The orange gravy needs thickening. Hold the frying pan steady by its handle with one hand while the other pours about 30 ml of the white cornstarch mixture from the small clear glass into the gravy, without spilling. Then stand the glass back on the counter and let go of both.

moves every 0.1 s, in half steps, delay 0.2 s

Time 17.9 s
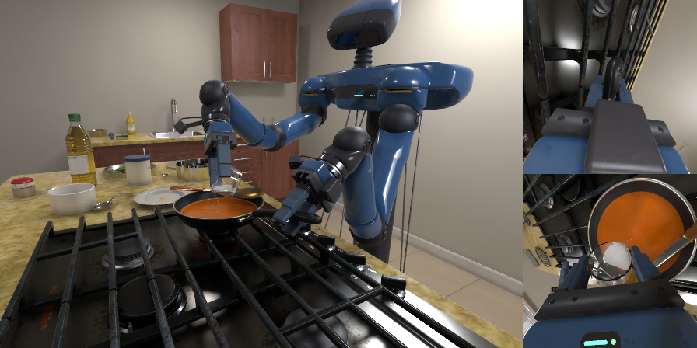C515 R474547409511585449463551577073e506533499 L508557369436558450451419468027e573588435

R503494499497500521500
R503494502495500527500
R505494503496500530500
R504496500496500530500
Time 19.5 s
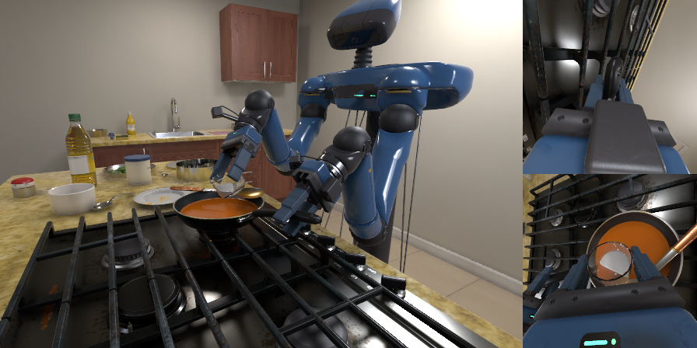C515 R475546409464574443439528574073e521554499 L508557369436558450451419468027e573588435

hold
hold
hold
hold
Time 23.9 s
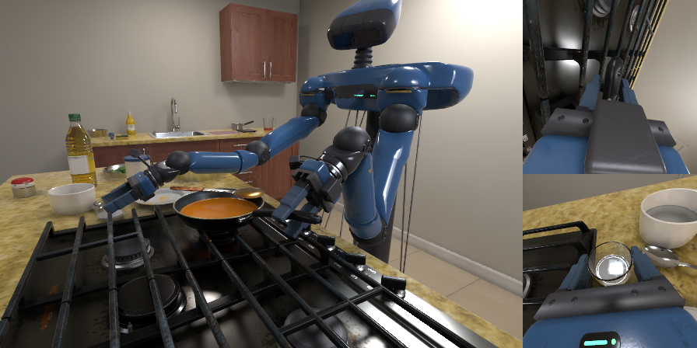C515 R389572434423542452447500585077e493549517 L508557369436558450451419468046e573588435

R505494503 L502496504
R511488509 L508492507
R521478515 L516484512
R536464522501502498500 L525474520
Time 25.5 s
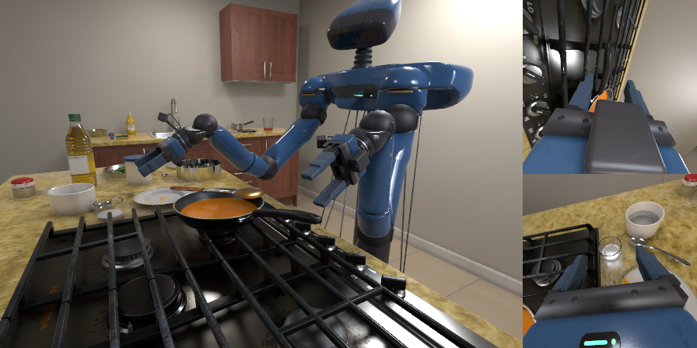C515 R409549447424550458452500588088e501564519 L523544381431549447457413476058e578590435

hold
R500498500 L502498501
hold
hold
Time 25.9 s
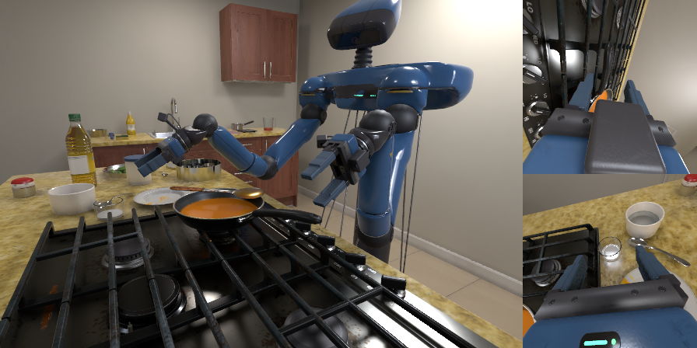C515 R409549447424550459452500588088e501564519 L523544381431549447457413476058e578590435

R502498501 L500498500
hold
hold
hold
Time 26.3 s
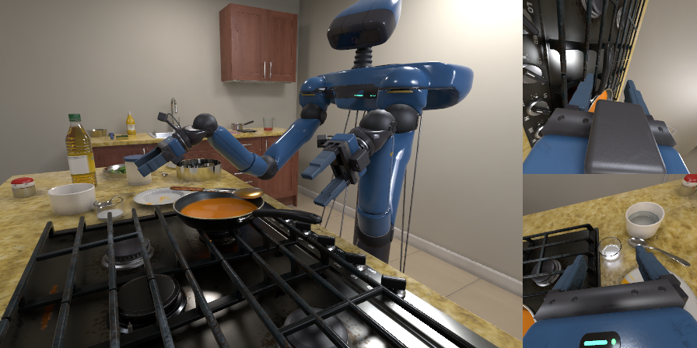C515 R409549447424550459452500588088e501564519 L523543381431549447457413476058e578590435

hold
hold
hold
hold
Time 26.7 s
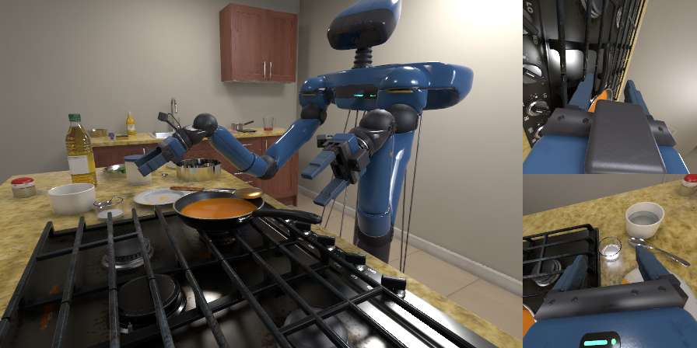C515 R410548447424550459452500588088e501564519 L523543381431549447457413476058e578590435

hold
hold
hold
hold
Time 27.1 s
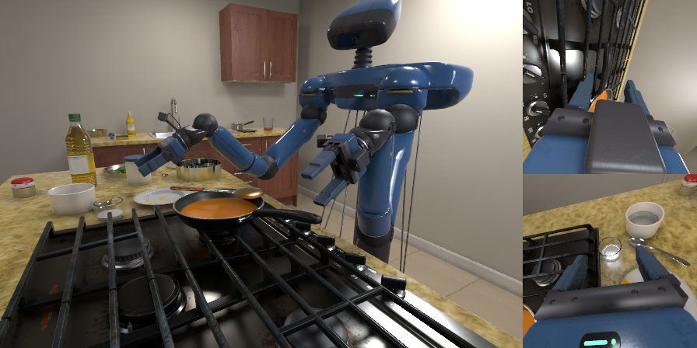C515 R410549447424550459452500588088e501564519 L523543381431549447457413476058e578590435

hold
hold
hold
hold
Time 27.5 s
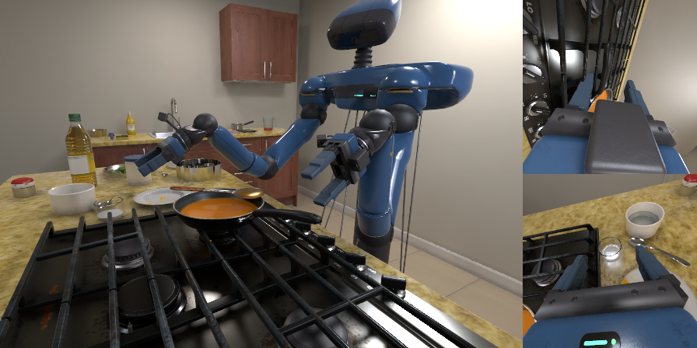C515 R410549447424550459452500588088e501564519 L523543381431549447457413476058e578590435

done
